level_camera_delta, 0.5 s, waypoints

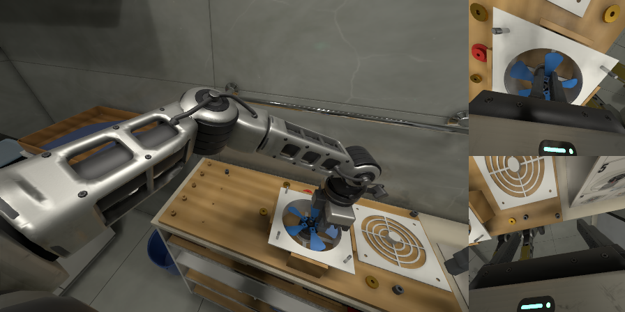R 446 352 100, 0 100 0, 94 0 -35, 110. L 229 438 251, 0 100 1, -24 1 -97, 12. Base. Camera 1322, 0 63 77, 100 0 0

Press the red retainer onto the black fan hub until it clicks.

R442518580495585505432 L487480503500500500515 B499500500
